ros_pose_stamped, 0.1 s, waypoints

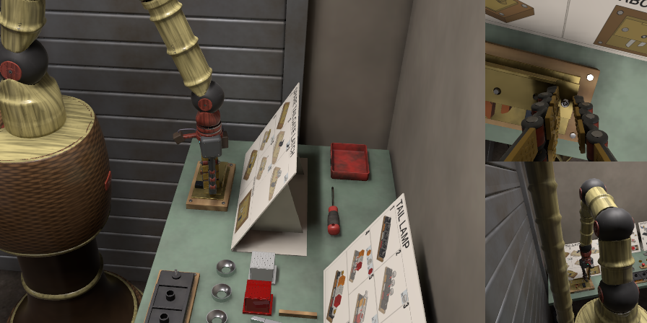R 502 -40 63, 1 -1 -100, 22 -97 1, 16. Base. Camera 646 -1299 1078, -4 80 -59, 100 5 0
pose: {position: {x: 0.5017, y: -0.0397, z: 0.0627}, orientation: {x: 0.994, y: 0.112, z: 0.003, w: 0.005}}
gripper: {position: 0.0160}
base: {forward: 0.0000, left: 0.0000, turn_left: 0.000}

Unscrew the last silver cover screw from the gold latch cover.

pose: {position: {x: 0.5024, y: -0.0391, z: 0.0622}, orientation: {x: 0.998, y: 0.058, z: 0.000, w: 0.000}}
gripper: {position: 0.0070}
